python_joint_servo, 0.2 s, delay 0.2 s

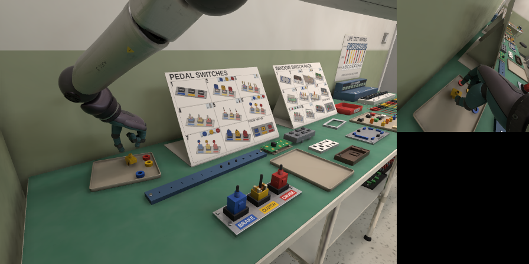R joints 11 80 18 38 118 -70 -53, 744 -177 65, 20 -5 -98, -24 -97 0, 20, tips 15 23 124, 15 72 125, 7 43 74, -10 40 66, -22 39 59. Torso joints 764. Base. Camera 265 191 330, 50 -78 -36, -84 -54 0
arm.servo_j([0.184, 1.397, 0.320, 0.665, 2.058, -1.223, -0.929])
arm.gripper.move(0.020)
arm.move_thumb(0.015, 0.023, 0.124)
arm.move_index(0.015, 0.072, 0.125)
arm.move_middle(0.007, 0.043, 0.074)
arm.move_ring(-0.010, 0.040, 0.066)
arm.move_little(-0.022, 0.039, 0.059)
torso.move(0.764)
base.move(0.000, 0.000, 0.000)

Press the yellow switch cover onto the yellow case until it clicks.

arm.servo_j([0.182, 1.459, 0.317, 0.622, 2.047, -1.202, -0.922])
arm.move_thumb(0.015, 0.022, 0.124)
arm.move_index(0.015, 0.071, 0.125)
arm.move_little(-0.021, 0.039, 0.059)
